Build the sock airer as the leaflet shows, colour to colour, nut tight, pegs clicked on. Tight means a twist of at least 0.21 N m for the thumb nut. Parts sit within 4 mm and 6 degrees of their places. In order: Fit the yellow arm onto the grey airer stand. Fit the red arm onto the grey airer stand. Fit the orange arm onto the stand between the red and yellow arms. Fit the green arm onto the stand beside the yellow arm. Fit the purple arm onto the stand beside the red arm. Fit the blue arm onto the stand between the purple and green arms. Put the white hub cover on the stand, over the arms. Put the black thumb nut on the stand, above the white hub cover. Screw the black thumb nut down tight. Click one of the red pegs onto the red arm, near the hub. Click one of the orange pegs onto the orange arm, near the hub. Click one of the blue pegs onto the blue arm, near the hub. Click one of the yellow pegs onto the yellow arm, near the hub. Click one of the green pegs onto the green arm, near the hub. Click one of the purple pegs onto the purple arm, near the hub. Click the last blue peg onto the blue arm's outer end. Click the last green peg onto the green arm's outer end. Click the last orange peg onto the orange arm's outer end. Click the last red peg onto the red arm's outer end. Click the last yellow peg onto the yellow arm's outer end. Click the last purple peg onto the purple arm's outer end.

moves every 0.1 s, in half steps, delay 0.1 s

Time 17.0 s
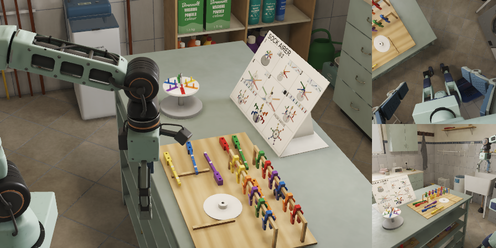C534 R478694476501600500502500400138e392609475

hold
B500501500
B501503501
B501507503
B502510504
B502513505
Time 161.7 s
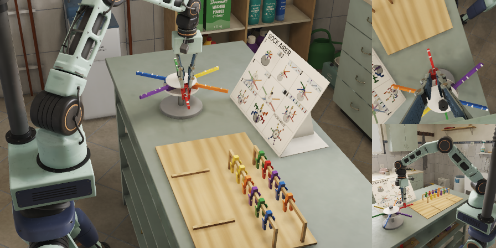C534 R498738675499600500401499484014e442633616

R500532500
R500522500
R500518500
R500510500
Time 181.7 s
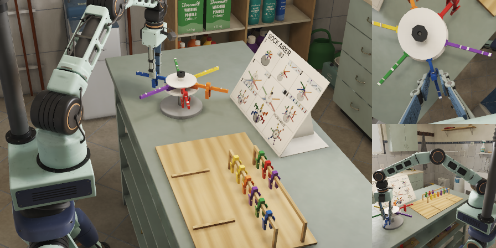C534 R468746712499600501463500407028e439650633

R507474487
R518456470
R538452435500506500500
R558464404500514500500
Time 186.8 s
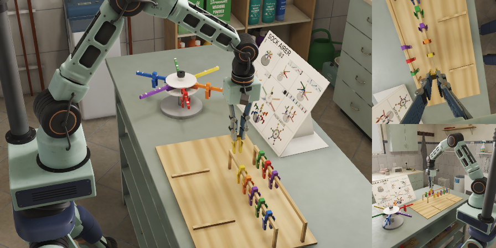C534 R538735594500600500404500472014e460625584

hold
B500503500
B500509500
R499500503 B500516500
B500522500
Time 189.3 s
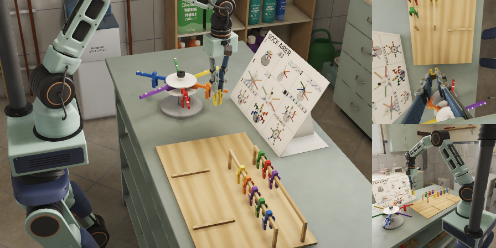C534 R524724651500600499417500444014e446625625

R483496622503398501500
R482500620503400501500
R484502624503398501500
R483504622502398499500
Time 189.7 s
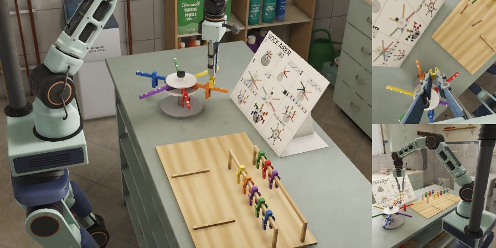C534 R520723678500600499480499402014e449630632

R483508622502402499500
R483512622502416499500
R486518614503438501500
R488526588502464499500
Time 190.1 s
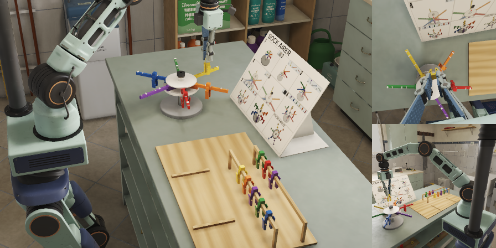C534 R517724704500600499549499413014e455642644

R492528554
R495516525
R499506507
hold
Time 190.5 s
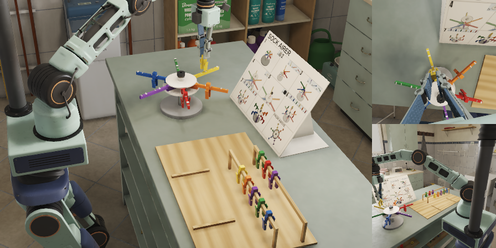C534 R514729718501600499562499421014e457652652

hold
R501520502501500502500
R501540502
R501550502
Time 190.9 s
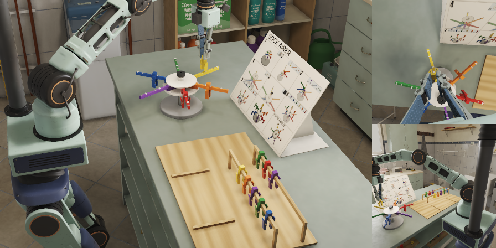C534 R515731718500600500562500421014e457653652

R500548500
R499542498500500500500
R500532500
R500524500
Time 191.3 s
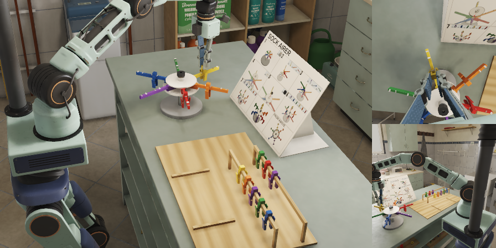C534 R515741718500600500562500421014e458655653

R502518499
hold
R502506499
hold
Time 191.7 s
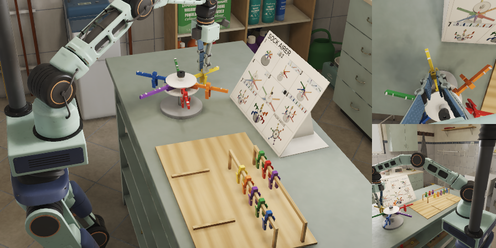C534 R514744718500600500562500421014e459656653

hold
R500500500
hold
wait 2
R502502499500500500515
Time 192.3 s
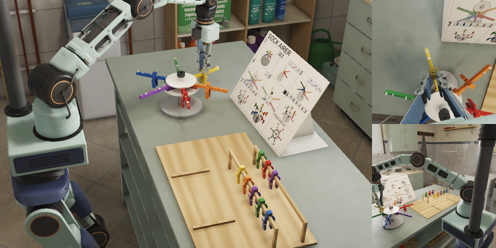C534 R514744718500600500562500421014e458656653

R502502499500500500514
hold
hold
R500490496
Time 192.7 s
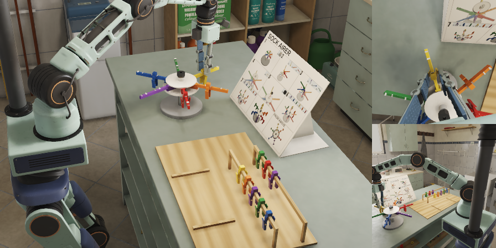C534 R515745718500600500562500421028e459656653

R504470482
R511456456500504500500
R519456417500512500500
R524468388500522500500
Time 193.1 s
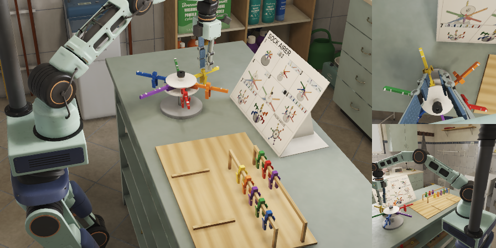C534 R516738711500600500560500420028e458651650

R528480374500536500500
R529488371498544501500
R529494371499548503500
R528496370498548501500
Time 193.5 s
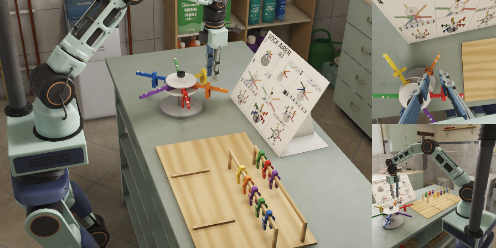C534 R522734684500600500536500407028e456637635

R528498370498548501500
R527500372498546501500
R527500372498546501500
R529500371500546500500
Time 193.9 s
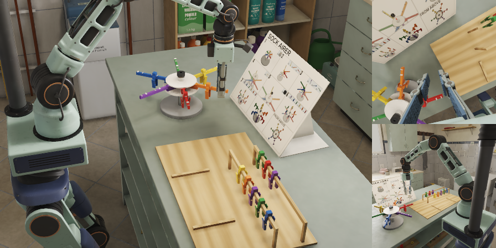C534 R528734658500600501504501400028e455630624

R527500372500546500500
R530500369498548501500
R529500371498548501500
R530500373497546499500
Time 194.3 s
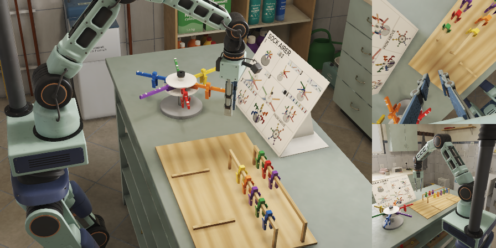C534 R535734626500600501464501407028e456628614

R528500370497546499500
R528500370500546500500
R530500369500548500500
R528502370498548501500
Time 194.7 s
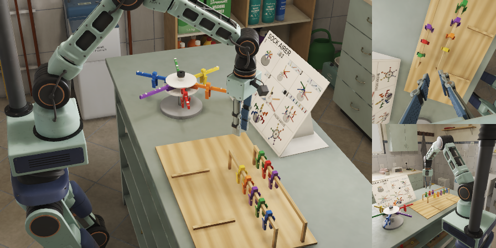C534 R541734598500600501434501425028e460630606

R529502371497548499500
R529506371499548498500
R529512367500548500500
R528522374500542500500
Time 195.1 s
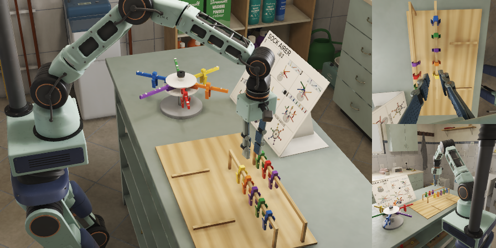C534 R547735569500600501411500454028e467636596

R526536382499528498500
R522546400497516499500
R514552436
R507544474499502498500
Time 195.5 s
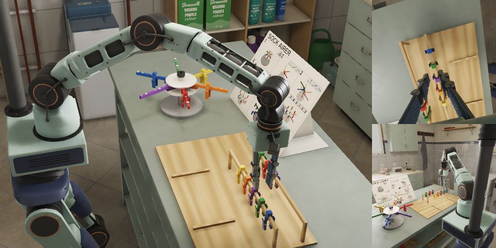C534 R552743545499600501404499472028e476649583

R503522494
R502504499
hold
hold
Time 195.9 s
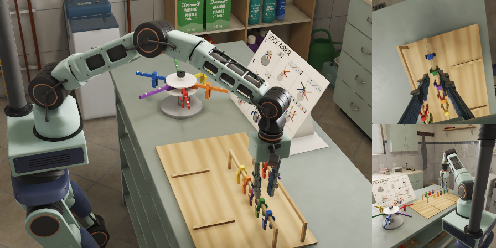C534 R553747544500600501404500472028e478653581

hold
R497514499
R495528498499500498500
R497534499
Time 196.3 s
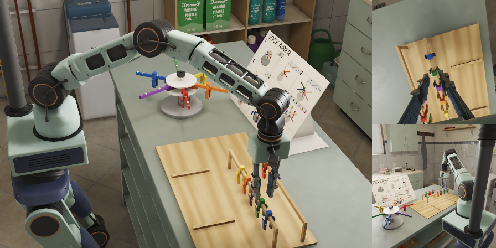C534 R552749544500600500404500472028e478653581

R498528501
R500516500
hold
hold
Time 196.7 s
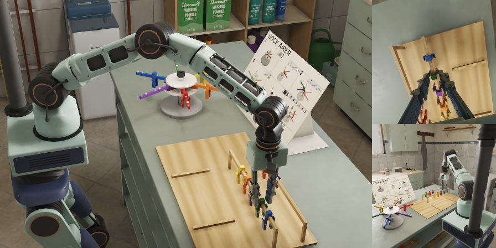C534 R552754543501600500404501472028e478654581

R500500500500500500472
hold
hold
hold
hold
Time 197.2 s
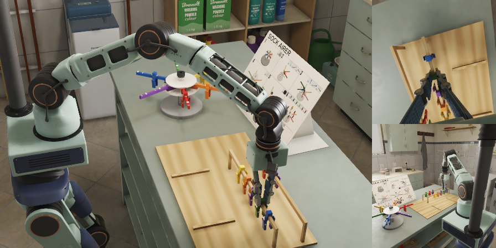C534 R552754543501600500404501472015e478654581

hold
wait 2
R500470500
R500436500
R498402505
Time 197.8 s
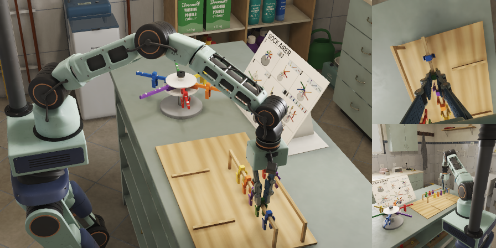C534 R552754543500600500404500472014e478653581

R496384514
R487386536
R479398563499496503500
R470420593499476503500
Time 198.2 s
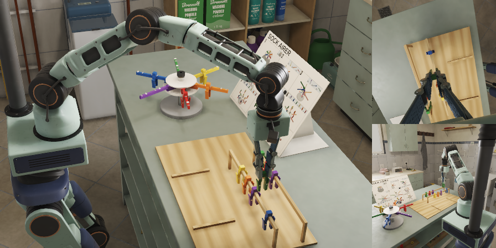C534 R551732546501600500404501472014e472643584

R463444610501452502500
R459466619501440502500
R458480622501436502500
R458490626501434502500
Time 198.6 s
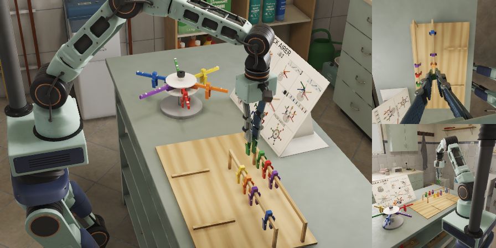C534 R543715570501600500416501445014e460630595

R457496625501436502500
R456500625501434502500
R457500625501434502500
R458500626500436500500
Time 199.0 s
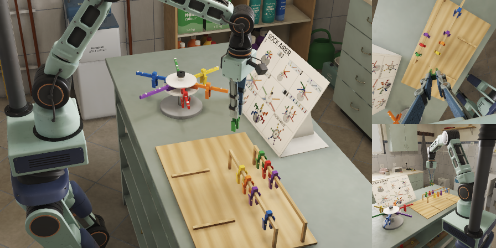C534 R534714597501600500453500412014e449622603

R457500625501436502500
R457500625501436502500
R459500624501436502500
R457500625501436502500
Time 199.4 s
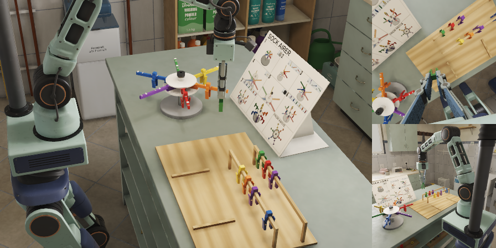C534 R525714624500600499501499400014e442619608

R458500622502436499500
R459500624502436499500
R457500625501436502500
R457500625501436502500
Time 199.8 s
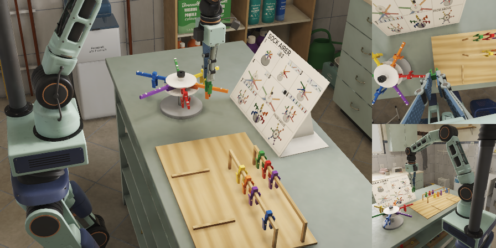C534 R515714652501600499548499412014e440619614

R459500624502436499500
R457500623502436499500
R458500622503436501500
R459504624503436501500
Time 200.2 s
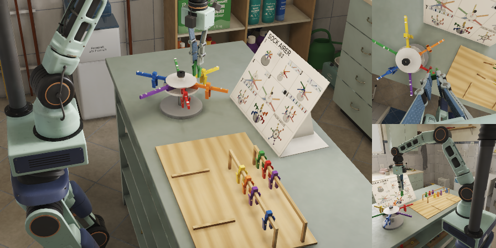C534 R507714676501600499580499441014e442622623

R458506626502434499500
R457512625502434499500
R458522622502440499500
R462540615502456499500
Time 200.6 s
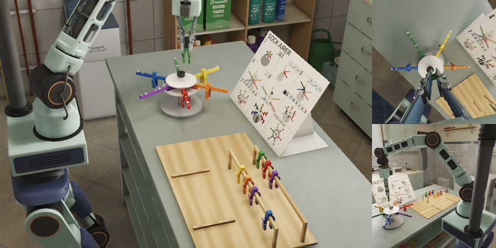C534 R497715706501600499600499492014e447630636

R467554599502476499500
R477556564
R490550528
R498530508
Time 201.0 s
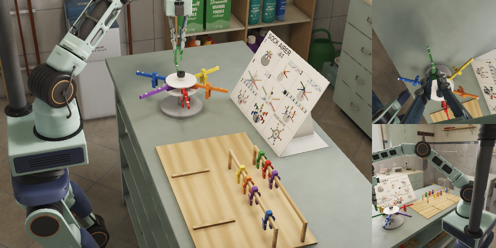C534 R490726727501600499599499515014e449643651

hold
hold
hold
R501520497499498503500
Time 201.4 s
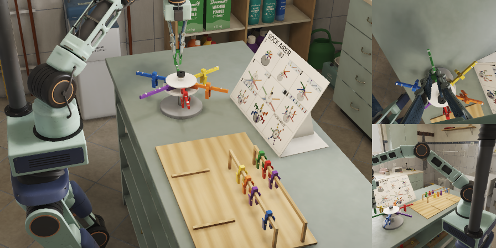C534 R489729728501600500599499514014e449644651

R499540498
R500552500
R500548500
R499540498
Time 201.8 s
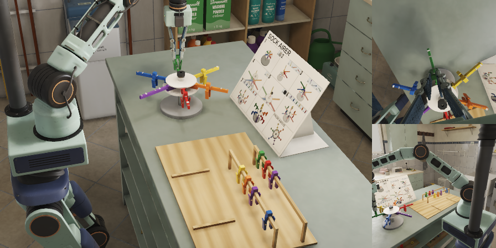C534 R490737728500600500599500515014e451646652

R499532498
R500522500
R500516500
R500508500
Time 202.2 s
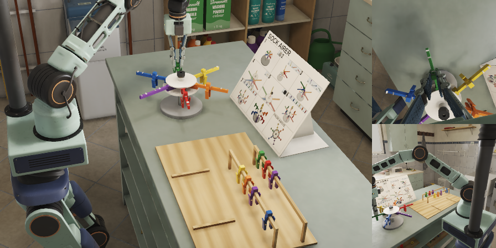C534 R489744728500600500599500515014e452648653

hold
hold
R499502498500500500515
R499502498500500500514
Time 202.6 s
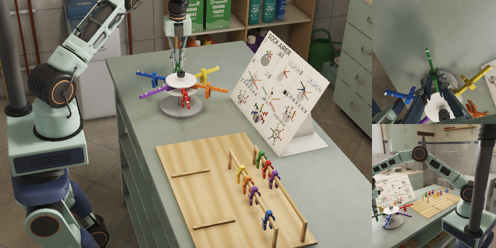C534 R489745728500600500599500515014e452648653

hold
hold
R503484494
R507458483
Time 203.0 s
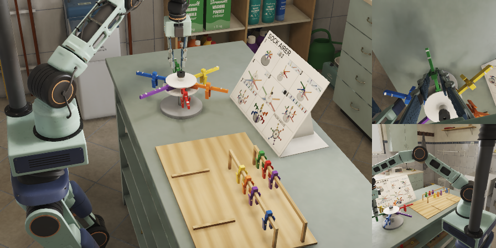C534 R489745728500600500599500515028e452648653

R517442455
R530444416
R541458385500498500500
R543474375
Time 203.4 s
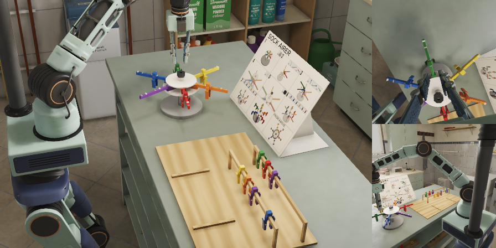C534 R493735718501600500599499515028e451639644

R543486373499496503500
R544494370
R546498369498498501500
R542500371498496501500
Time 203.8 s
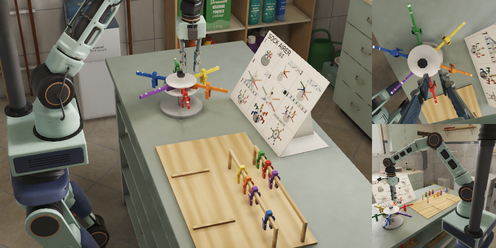C534 R503731690500600501598500517028e451629627

R544500370
R546500369497496499500
R546498369
R542500371500498500500
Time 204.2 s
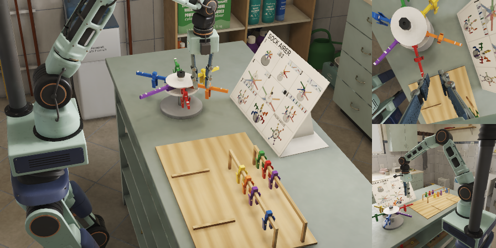C534 R513731661500600500598500520028e449624613

R544500370500496500500
R545500372
R545500372498498501500
R544500375498496501500
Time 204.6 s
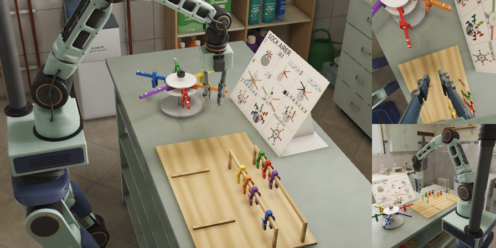C534 R522731632500600500597500522028e450622601

R545500372499496498500
R545500372499498498500
R545502367499498498500
R546504369500496500500
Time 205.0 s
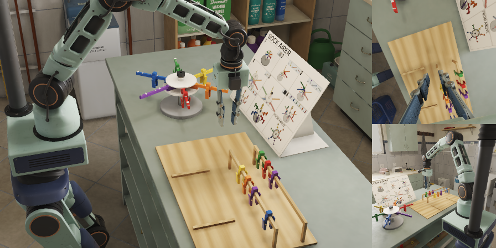C534 R532731604500600500597500525028e453625591

R544508375500496500500
R547516371
R544532375497498499500
R540548384
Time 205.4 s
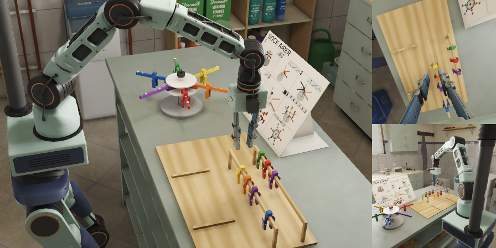C534 R542733576499600501596500527028e460632580

R529558414499498498500
R517560450
R507544483
R503520496
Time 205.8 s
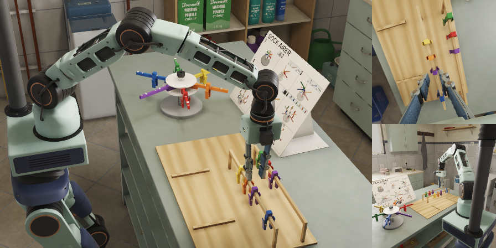C534 R548744556499600501596501529028e468644570

hold
hold
hold
R500516500
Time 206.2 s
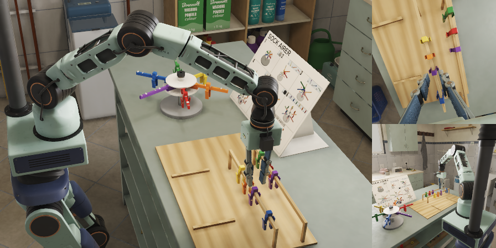C534 R548747556500600500596500528028e468645570

R500530500499500498500
R500534500
R498528501
R500518500
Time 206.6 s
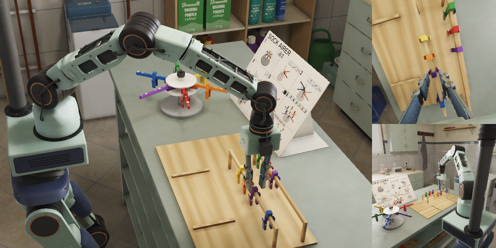C534 R548752556500600500596500528028e469646570

hold
hold
R500498500500500500472
hold
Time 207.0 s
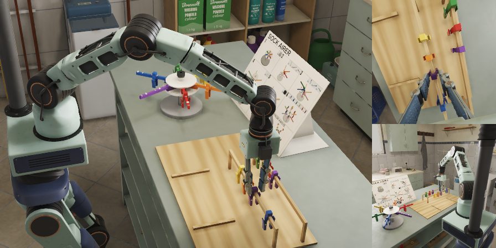C534 R548754556500600499596500528028e470647570

hold
hold
hold
hold
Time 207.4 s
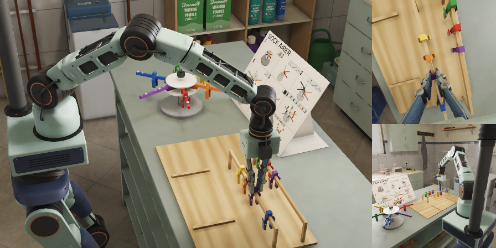C534 R548754556500600500596500528014e470647570

hold
hold
R500472500
R501438502
R497404504
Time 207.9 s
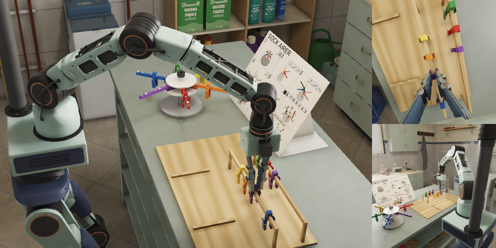C534 R548750556501600500596500528014e469646570

R494388510
R483382532
R467396558501496502500
R451420583501478502500
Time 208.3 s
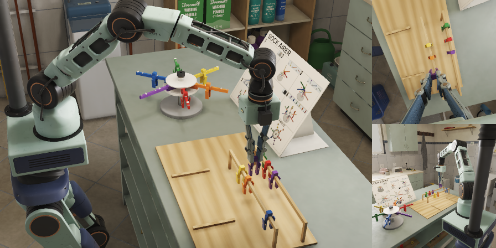C534 R546726561501600500596499529014e462636573

R441444597501460502500
R436464606501448502500
R435478612501444502500
R435490612501444502500
